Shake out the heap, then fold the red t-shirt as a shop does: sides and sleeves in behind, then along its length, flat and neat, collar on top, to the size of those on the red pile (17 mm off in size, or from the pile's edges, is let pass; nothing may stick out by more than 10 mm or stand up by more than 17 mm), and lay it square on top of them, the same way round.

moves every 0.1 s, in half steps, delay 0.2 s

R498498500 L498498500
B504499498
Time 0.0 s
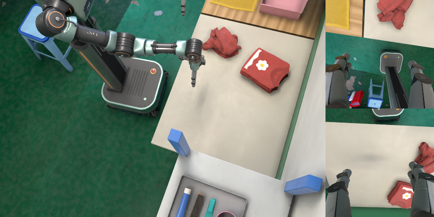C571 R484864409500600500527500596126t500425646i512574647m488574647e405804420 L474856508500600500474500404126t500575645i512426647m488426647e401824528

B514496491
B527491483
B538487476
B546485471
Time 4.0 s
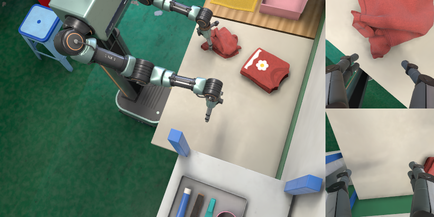C571 R502864362500600500543500590126t500425646i512574647m488574647e426803386 L496903472500600500543500410096t500559646i512445647m488445647e425827505

L496540501500494500500t500496500
L496532501498494500500t500496500i500504500m500504500
L498522502t500496500i500503500m500503500
L498514502500498498500t500496500
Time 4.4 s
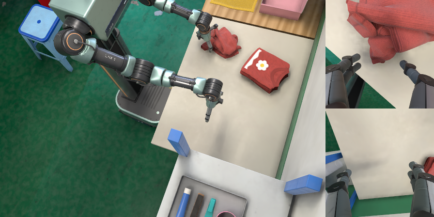C571 R502864362500600500543500590126t500425646i512574647m488574647e426803386 L495912473500600500548500412088t500554646i512449647m488449647e427827504

hold
Lt500496500i500505500m500505500
Lt500490500i500510500m500510500
Lt500499500i500502500m500502500
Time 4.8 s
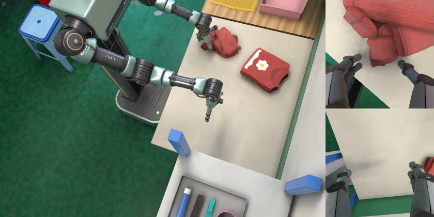C571 R502864362500600500543500590126t500425646i512574647m488574647e426803386 L495915473501600500549500413082t500550645i512451647m488451647e427827504

Li500497500m500497500
hold
hold
L496496499
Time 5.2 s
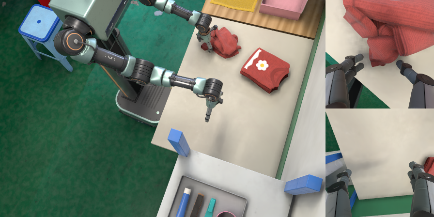C571 R502864362500600500543500590126t500425646i512574647m488574647e426803386 L495915473501600500549500413076t500548646i512454647m488454647e427827504

hold
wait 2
L498502500
L500506500
L502508502
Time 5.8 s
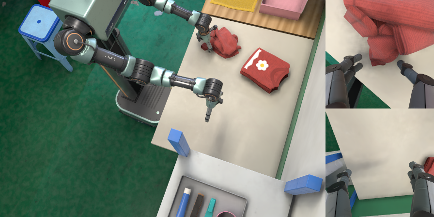C571 R502864362500600500543500590126t500425646i512574647m488574647e426803386 L495915473501600500549500413079t500549645i512453647m488453647e427827504

L500508502
L498508500
L498508500
L500508500
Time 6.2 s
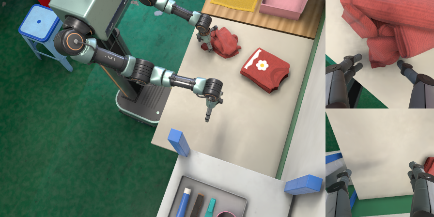C571 R502864362500600500543500590126t500425646i512574647m488574647e426803386 L495917473500600500549500413079t500549645i512453647m488453647e428827503

L500506500
L498504500
L498504500
L498506502
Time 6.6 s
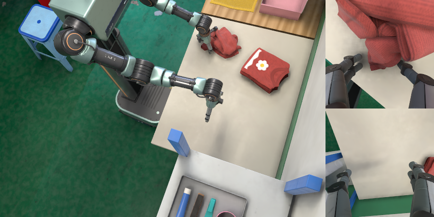C571 R502864362500600500543500590126t500425646i512574647m488574647e426803386 L496919473501600500549500413079t500549645i512453647m488453647e429827503

L498506502
L498498500
hold
hold
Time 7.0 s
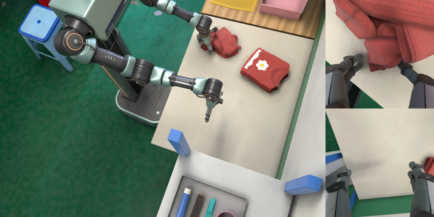C571 R502864362500600500543500590126t500425646i512574647m488574647e426803386 L496920473501600500549500413079t500549645i512452646m488452646e429827502

L498498502
hold
hold
Lt500498500i500501500m500501500
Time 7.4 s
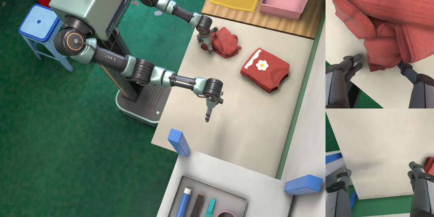C571 R502864362500600500543500590126t500425646i512574647m488574647e426803386 L496920473500600500549500413079t500549645i512452647m488452646e429827502

L498500500500500502500t500493500i500505500m500505500
Lt500496500i500504500m500504500
Lt500499500i500502500m500502500
Lt500489499i500511500m500510500
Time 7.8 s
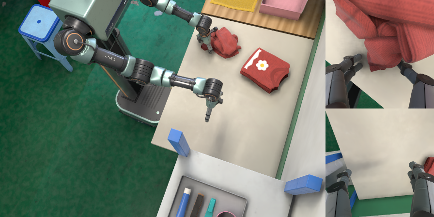C571 R502864362500600500543500590126t500425646i512574647m488574647e426803386 L495920473500600500549500413077t500547646i512453646m488453646e430827502

Lt500479497i500518499m500517499
Lt500478496i500519498m500519498
Lt500508500i500496500m500496500
Lt500516502i500489501
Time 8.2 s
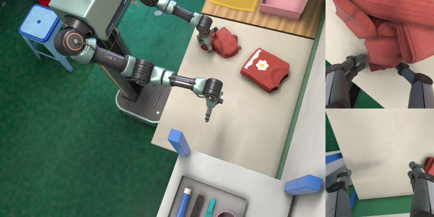C571 R502864362500600500543500590126t500425646i512574647m488574647e426803386 L495920473499600500549500413056t500535645i512462646m488462646e430827502

hold
Li500492501m500492501
Li500494500m500497500
hold
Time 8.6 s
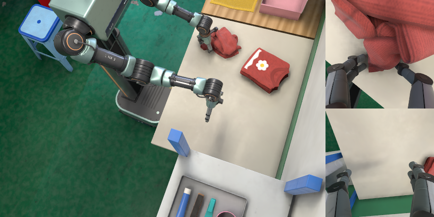C571 R502864362500600500543500590126t500425646i512574647m488574647e426803386 L496920473500600500549500413063t500541645i512461646m488460646e430827502

Lt500498500i500501500m500503500
Lt500494500i500505500m500504500
Lt500487499i500511500m500510500
Lt500480496i500517498m500515498
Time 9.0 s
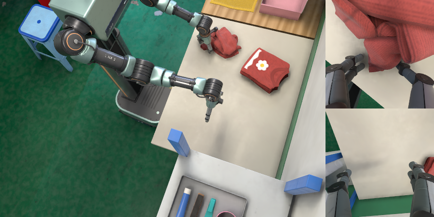C571 R502864362500600500543500590126t500425646i512574647m488574647e426803386 L495920473499600500549500413068t500542645i512457646m488458646e430827502

Lt500485497m500513498
Lt500507501i500498500m500498500
hold
hold
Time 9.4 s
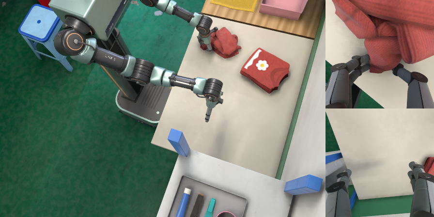C571 R502864362500600500543500590126t500425646i512574647m488574647e426803386 L495920473499600500549500413035t500524643i512472645m488472645e430827502

Li500495501m500495501
hold
Lt500500501i500499501m500499501
Lt500495500i500504500m500504500
Lt500487498i500510499m500510499
Lt500480495i500515497m500515497
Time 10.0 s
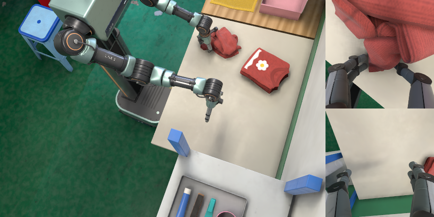C571 R502864362500600500543500590126t500425646i512574647m488574647e426803386 L496920473500600500549500413057t500537645i512464646m488464647e430827502

Lt500485497i500513498m500513498
Lt500506502i500498501m500497501
Li500493502
hold
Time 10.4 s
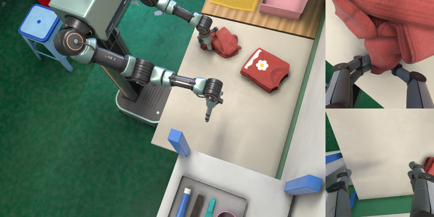C571 R502864362500600500543500590126t500425646i512574647m488574647e426803386 L495920473499600500549500413027t500520642i512476645m488477645e430827502

Li500495501
Lt500502500m500497500
Lt500499500i500499500m500499500
Lt500494499i500504500m500504500
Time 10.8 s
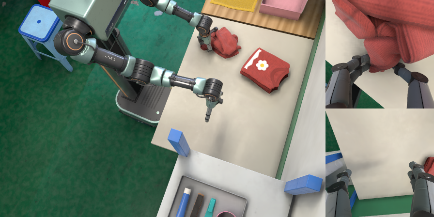C571 R502864362500600500543500590126t500425646i512574647m488574647e426803386 L496920473500600500549500413045t500532646i512470646m488469646e430827502

Lt500487497i500509498m500510498
Lt500481495i500514497m500515497
Lt500481494i500516496m500516496
Li500512497m500512497
Lt500495499i500507499m500507499
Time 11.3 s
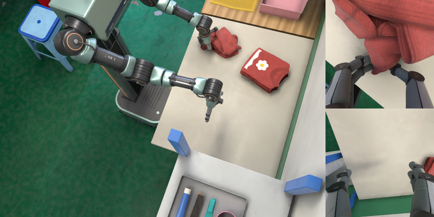C571 R502864362500600500543500590126t500425646i512574647m488574647e426803386 L495920473500600500549500413020t500517642i512480644m488480644e430827502

Lt500501502i500501501m500501501
Lt500504503i500499502m500499502
Lt500504503i500498502m500498502
Lt500502502i500500501m500500501
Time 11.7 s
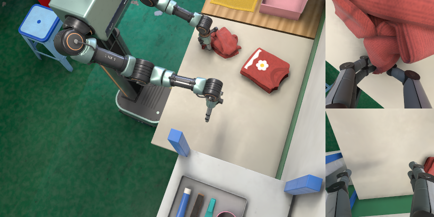C571 R502864362500600500543500590126t500425646i512574647m488574647e426803386 L495920473500600500549500413006t500510641i512487643m488487644e430827502

Lt500496499i500504499m500504499
Lt500491497i500507498m500507498
Lt500484493i500513495m500513495
Lt500484493i500513495m500513495
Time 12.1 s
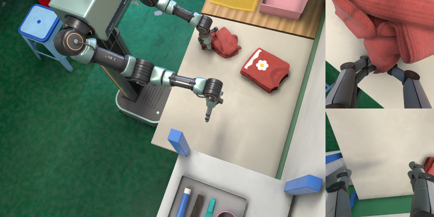C571 R502864362500600500543500590126t500425646i512574647m488574647e426803386 L496920473500600500549500413006t500511642i512488644m488488644e430827502

Lt500485492i500513495m500514495
Lt500485492i500513495
Lt500485492i500514495m500515494
Lt500484492
Li500514494
Lm500515493
Lt500483491i500515493m500516493
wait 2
L498494500500500498500
L500488502500502498500
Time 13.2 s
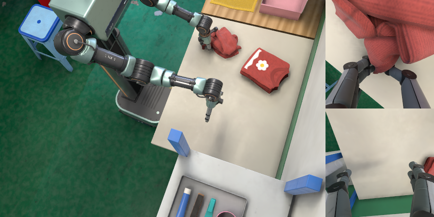C571 R502864362500600500543500590126t500425646i512574647m488574647e426803386 L496920473500600500549500413000t500507642i512491645m488490645e430827502

L500476502499504496500
L502466502499506494500
L502456502499508494500
L504450501499510492500
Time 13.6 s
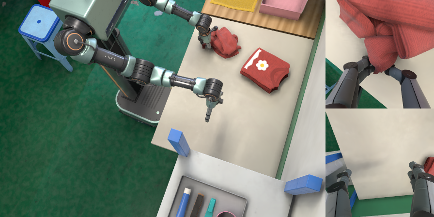C571 R502864362500600500543500590126t500425646i512574647m488574647e426803386 L496916473502600499548498412000t500506642i512492645m488490645e428827503

L506444499499512492500
L506442499499512492500
L508440499497510491500
L506440499497510491500
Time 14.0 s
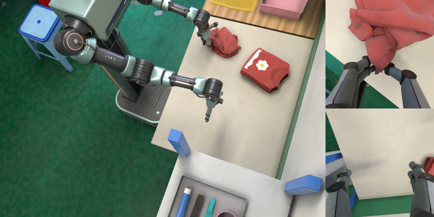C571 R502864362500600500543500590126t500425646i512574647m488574647e426803386 L498906473508600498540495409000t500506642i512492645m488490645e423827506

L507436497498512489500
L507434497498512486500
L509430495499514480500
L509428493500516478500
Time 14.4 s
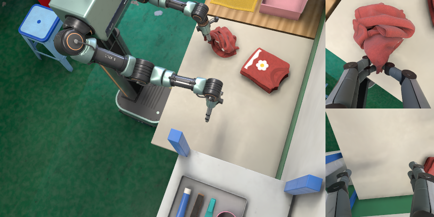C571 R502864362500600500543500590126t500425646i512574647m488574647e426803386 L500893473515599496532491406000t500507642i512492645m488491645e420827509

L510422489498516477500m500516493
L510420489498516477500
L512420488498516475500
L512420488498516475500t500482490i500515493
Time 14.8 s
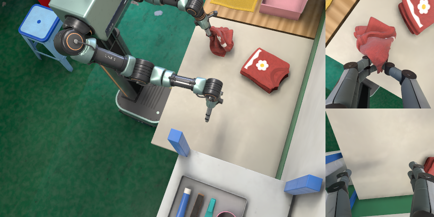C571 R502864362500600500543500590126t500425646i512574647m488574647e426803386 L502877471530595492519485403000t500507642i512492645m488491645e414827511

L512418486498516475500
L510420485498518475500
L511420484498518475500
L511424484498516477500
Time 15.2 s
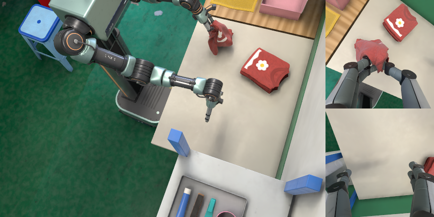C571 R502864362500600500543500590126t500425646i512574647m488574647e426803386 L506859468545588485504482402000t500507642i512492645m488491645e410826511

L511424484498516475500
L509428481498514475500
L507430479498514473500
L508432477498516473500
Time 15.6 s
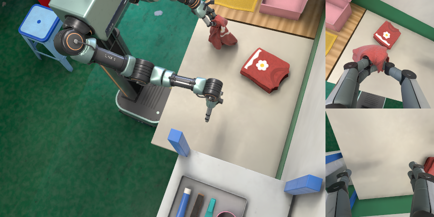C571 R502864362500600500543500590126t500425646i512574647m488574647e426803386 L509843464557579478489481403000t500506643i512492645m488491645e408826509

L506430475498516475500
L506432473496514475500m500516493
L507432469496514473500
L505438470498514475500
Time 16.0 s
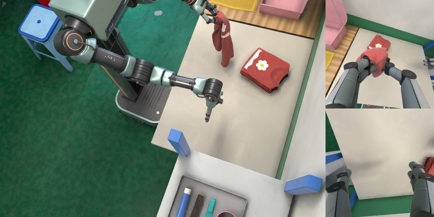C571 R502864362500600500543500590126t500425646i512574647m488574647e426803386 L511828459568567470475482405000t500507643i512492645m488491645e406826504

L501462482
L499486494499504496500
hold
hold
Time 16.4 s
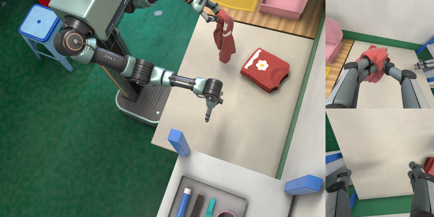C571 R502864362500600500543500590126t500425646i512574647m488574647e426803386 L512818453574557464466485407000t500507643i512492645m488491645e403825495

hold
hold
L496498499
hold
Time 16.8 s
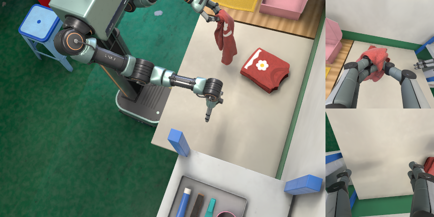C571 R502864362500600500543500590126t500425646i512574647m488574647e426803386 L512818454573557463465485408000t500507643i512492645m488491645e404826496

hold
L496498501
hold
hold
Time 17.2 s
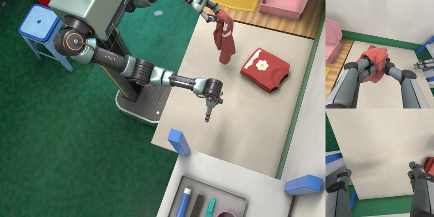C571 R502864362500600500543500590126t500425646i512574647m488574647e426803386 L512818454573557463465485408000t500507643i512492645m488491645e404826496

hold
hold
hold
hold
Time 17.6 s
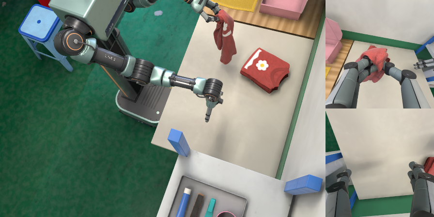C571 R502864362500600500543500590126t500425646i512574647m488574647e426803386 L512818454573557463465485408000t500507643i512492645m488491645e403825496

hold
hold
hold
hold
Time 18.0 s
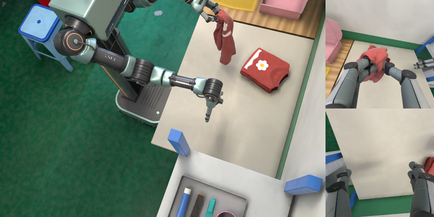C571 R502864362500600500543500590126t500425646i512574647m488574647e426803386 L512818454573557463465485408000t500507643i512492645m488491645e403825496

hold
hold
hold
hold
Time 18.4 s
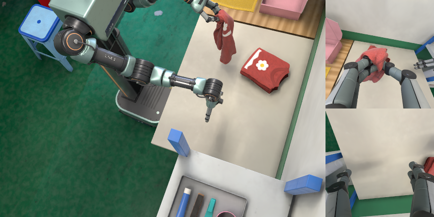C571 R502864362500600500543500590126t500425646i512574647m488574647e426803386 L512818454573557463465485408000t500507643i512492645m488491645e403825496

hold
hold
hold
hold
hold
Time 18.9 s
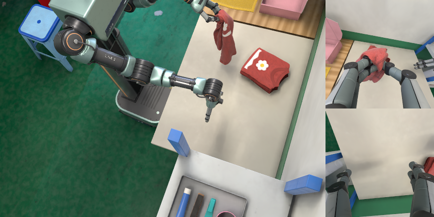C571 R502864362500600500543500590126t500425646i512574647m488574647e426803386 L512818454573557463465485408000t500507643i512492645m488491645e403825496

hold
hold
B501500496
B504501483
B508501465
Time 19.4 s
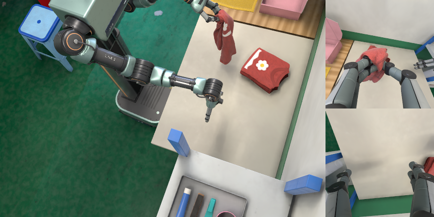C571 R502864362500600500543500590126t500425646i512574647m488574647e426803386 L512818454573557463465485408000t500507643i512492645m488491645e403825496

B512502450
B514502442
B514502441
B512501449
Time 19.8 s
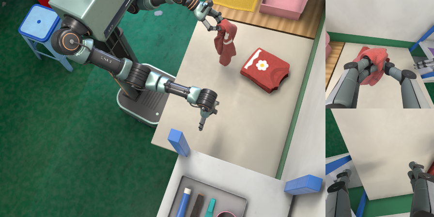C571 R494864348500600500553500585126t500425646i512574647m488574647e423803381 L514818438569557455455484412000t500507643i512492645m488491645e410825493

L493496503500500498500 B509501463
B504500481
hold
hold
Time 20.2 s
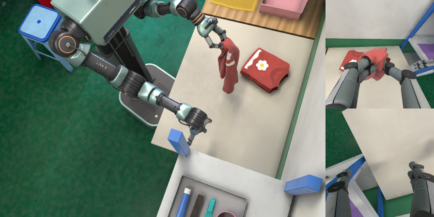C571 R483864331500600500564500577126t500425646i512574647m488574647e416803374 L515819417562557446443485419000t500507643i512492645m488491645e419825485

hold
hold
hold
hold
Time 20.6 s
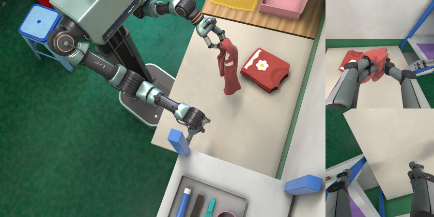C571 R482864331500600500564500577126t500425646i512574647m488574647e415803374 L514818418562556446443485419000t500507643i512492645m488491645e419825485

hold
hold
hold
hold
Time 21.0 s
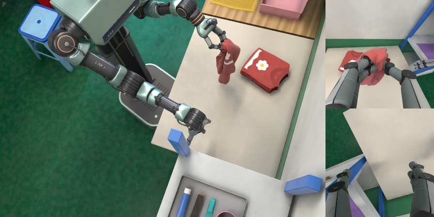C571 R483864331500600500564500577126t500425646i512574647m488574647e415803373 L515818417562557446443485419000t500507643i512492645m488491645e420825485

hold
hold
hold
hold
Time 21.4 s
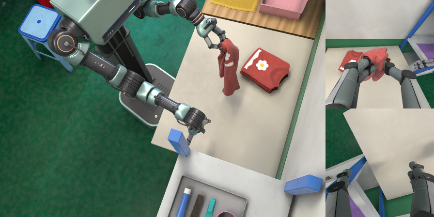C571 R482864331500600500564500577126t500425646i512574647m488574647e415803373 L515818417562557446443485419000t500507643i512492645m488491645e420825485

hold
hold
hold
hold
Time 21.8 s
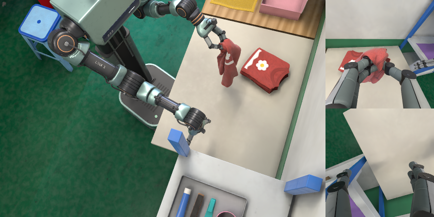C571 R483864331500600500564500577126t500425646i512574647m488574647e415803373 L515818417562557446443485419000t500507643i512492645m488491645e420825485

hold
hold
hold
hold
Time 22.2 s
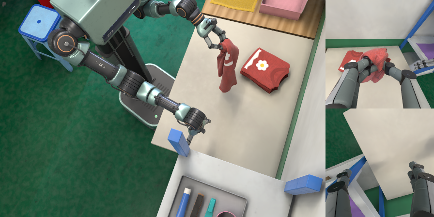C571 R483864331500600500564500577126t500425646i512574647m488574647e415803373 L515818417562557446443485419000t500507643i512492645m488491645e420825485

hold
hold
hold
hold
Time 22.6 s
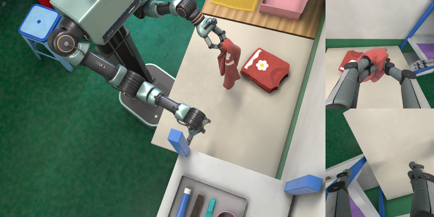C571 R483864331500600500564500577126t500425646i512574647m488574647e415803373 L515818417562557446443485419000t500507643i512492645m488491645e420825485

hold
hold
hold
hold
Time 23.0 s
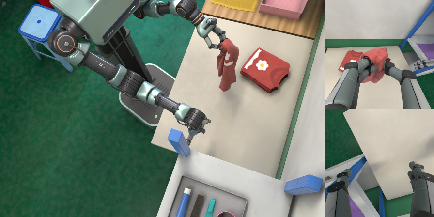C571 R483864331500600500564500577126t500425646i512574647m488574647e415803373 L515818417562557446443485419000t500507643i512492645m488491645e420825485

hold
hold
hold
hold
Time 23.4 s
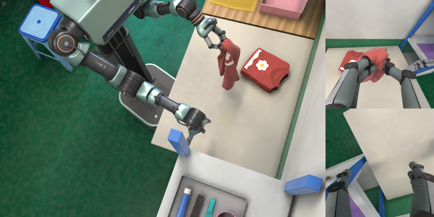C571 R483864331500600500564500577126t500425646i512574647m488574647e415803373 L515818417562557446443485419000t500507643i512492645m488491645e420825485

hold
hold
hold
hold
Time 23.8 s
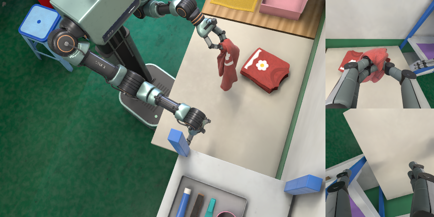C571 R483864331500600500564500577126t500425646i512574647m488574647e415803373 L515818417562557446443485419000t500507643i512492645m488491645e420825485

hold
hold
hold
hold
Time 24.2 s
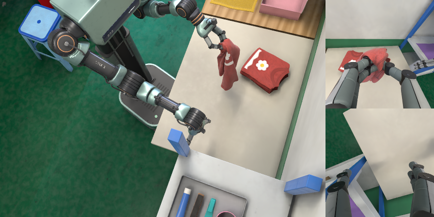C571 R483864331500600500564500577126t500425646i512574647m488574647e415803373 L515818417562557446443485419000t500507643i512492645m488491645e420825485

hold
hold
hold
hold
